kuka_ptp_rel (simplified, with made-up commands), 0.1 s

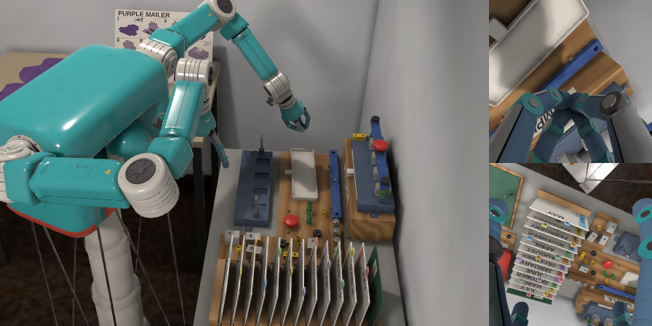R joints 99 16 -56 102 -78 105 -162, 287 45 501, 0 0 -100, 0 100 0, 126, tips 0 -73 123, 72 0 123, 0 72 123, -72 0 123. L joints -7 97 -38 99 48 -34 -22, 303 685 185, 32 35 -88, -53 84 15, 0, tips 0 7 122, 8 0 123, 0 -7 122, -8 0 123. Torso joints 654. Base. Camera 896 -935 1388, -35 70 -62, 89 45 1

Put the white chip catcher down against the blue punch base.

L: PTP_REL {A1 1.50, A2 0.03, A3 -0.70, A4 -0.66, A5 4.12, A6 -2.26, A7 -4.02}
L: GRIP(0.0)
